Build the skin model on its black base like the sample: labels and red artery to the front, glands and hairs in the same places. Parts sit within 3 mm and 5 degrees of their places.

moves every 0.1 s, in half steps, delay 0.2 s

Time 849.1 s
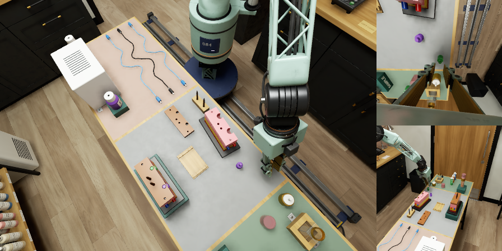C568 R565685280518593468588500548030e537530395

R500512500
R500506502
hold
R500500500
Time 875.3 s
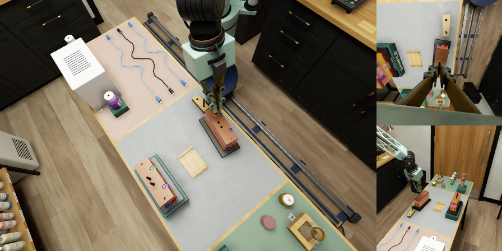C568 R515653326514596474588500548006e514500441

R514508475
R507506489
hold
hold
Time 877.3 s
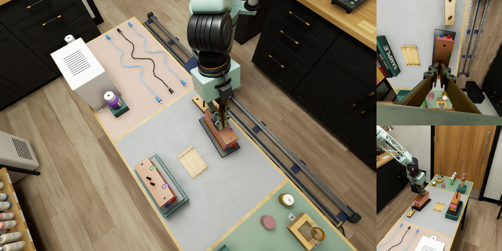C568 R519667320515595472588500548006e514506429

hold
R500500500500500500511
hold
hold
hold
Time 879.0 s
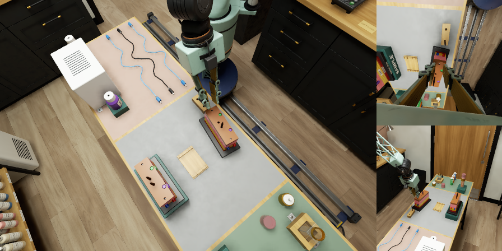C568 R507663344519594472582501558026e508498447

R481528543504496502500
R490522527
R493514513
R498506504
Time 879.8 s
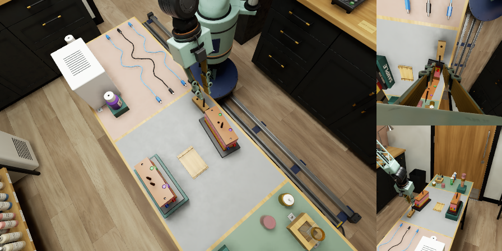C568 R503669355520594474579500561026e505497448

R500520498
R500534498
R500542502
R500548502
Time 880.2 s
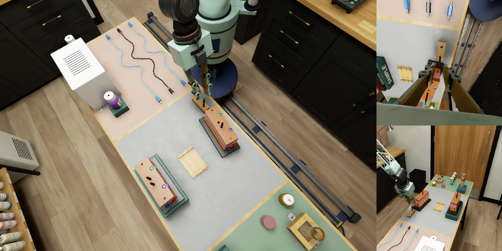C568 R503673355520595474579500561026e504499445

R498544500
R498536500
R500528500
R502516502
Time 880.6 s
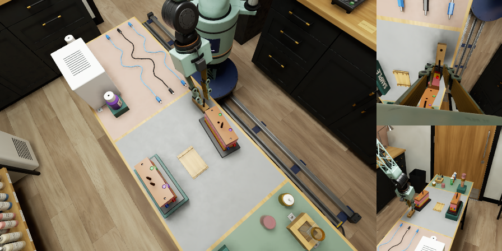C568 R502682355520595474579500561026e503502439

R500508500
hold
R500500500
R500500500500500500474
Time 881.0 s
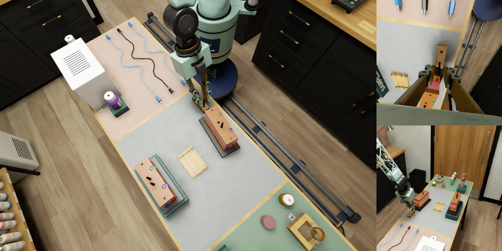C568 R502685355520595474579500561026e502504435

R500500500
hold
hold
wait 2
R500498500
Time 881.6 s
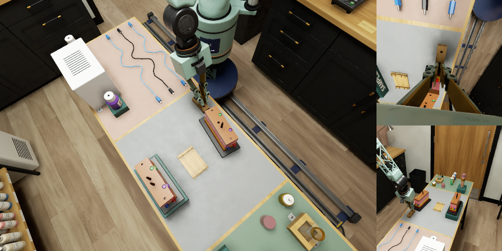C568 R502685355520595474579500561007e502504435

R500488500
R500478502
R500468502
R500462500
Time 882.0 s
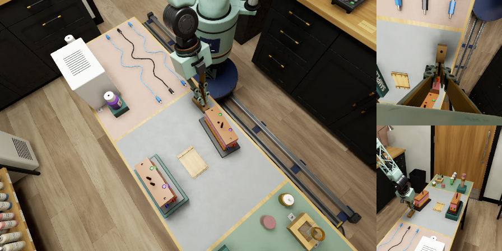C568 R502683355520595474579500561006e502503437

R502442496
R503424492
R509408481500504500500
R516404465500510500500
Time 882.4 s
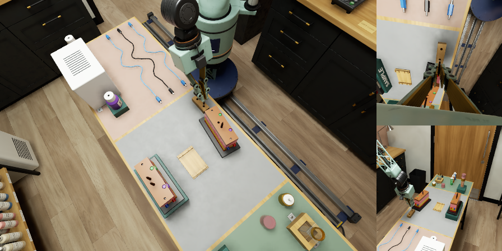C568 R503673354520594474579500561006e505498447

R528416442502514500500
R537436423500514498500
R542464409500514498500
R542482409498512498500
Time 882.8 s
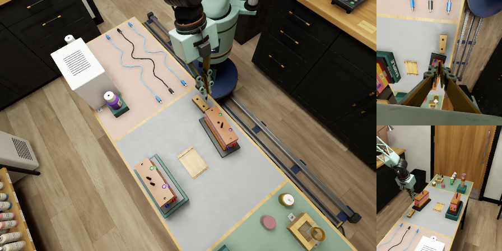C568 R506654346517595474584500555006e511495453

R538500417496508498500
R530510438
R517516463
R511516481
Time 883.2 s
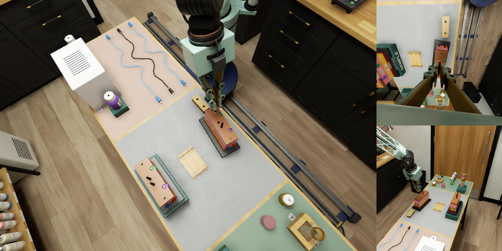C568 R514651328515595474588500548006e513499443

R504512494
hold
hold
hold
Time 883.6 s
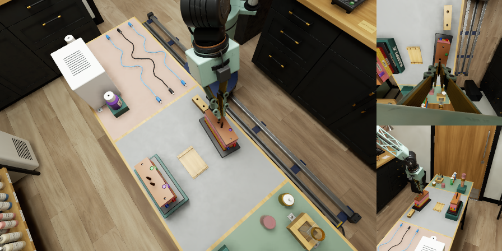C568 R516654325516595472588500548006e513500440

R502506500500502500500
R502512500
R502516500
R500514500
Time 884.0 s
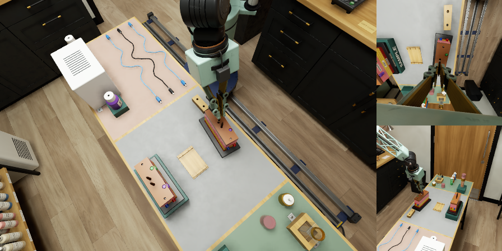C568 R516655325516595471588500548006e513500440

R500514500
R500516500
R500528500
R500538500
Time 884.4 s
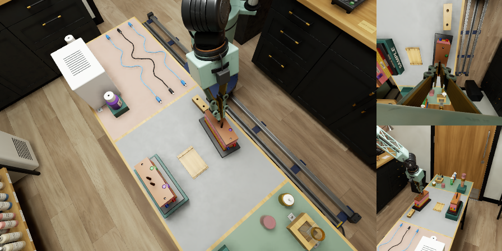C568 R516658325516595471588500548006e513501438

R500540500
R500534500
R500524500
R500514500
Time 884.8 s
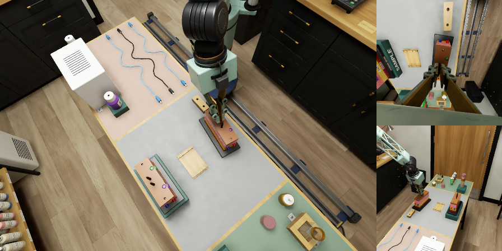C568 R516664325516595471588500548006e513503434

hold
hold
R500500500500500500511
hold
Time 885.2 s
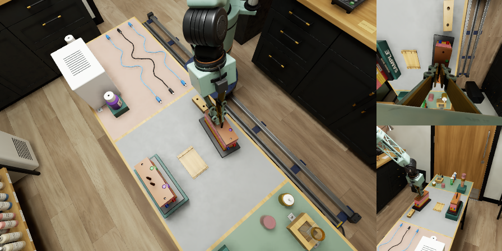C568 R516668325516595471588500548006e513504432

hold
hold
R500498500
R500488500
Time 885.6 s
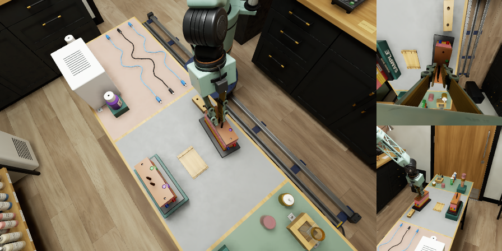C568 R516668325516595471588500548017e513504432

R500474500
R500450500
R500428500500500500540
R500410502500500500540
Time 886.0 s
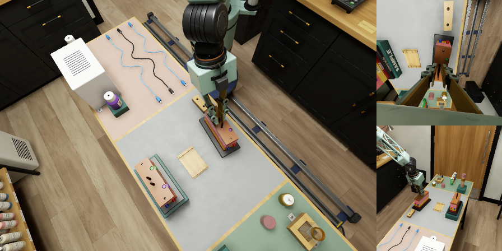C568 R516662325516594471588500548017e513502435

R500404506500498500540
R501406510500498500540
R501416520502500500540
R502446532502500500540
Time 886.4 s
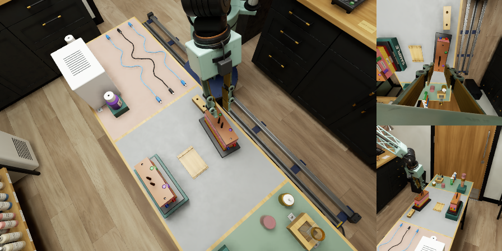C568 R516645325515594471588501548045e514498445

R503476542502500500534
R501494538
R502498524
R501502510
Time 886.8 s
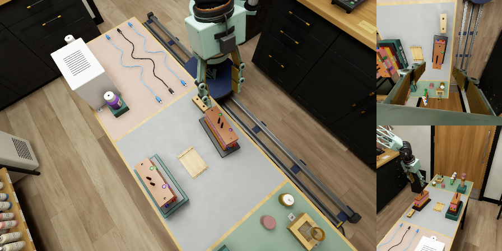C568 R517635332515595471588501548100e515494456

R500502502
hold
hold
hold
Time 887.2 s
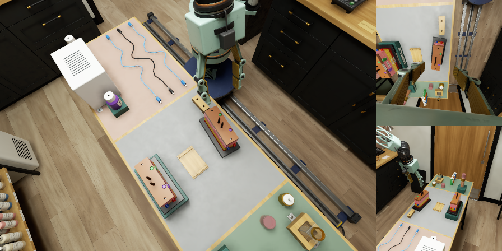C568 R517635335515595471588500548100e516493459

hold
hold
hold
hold
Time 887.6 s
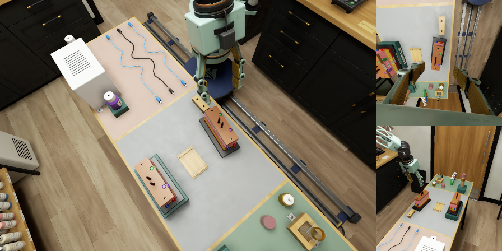C568 R517635335515595472588500548100e516493458

hold
hold
hold
hold
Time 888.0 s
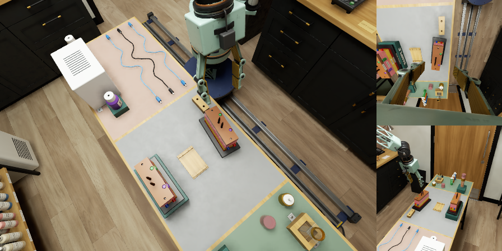C568 R517635335515595472588500548100e516493458

done
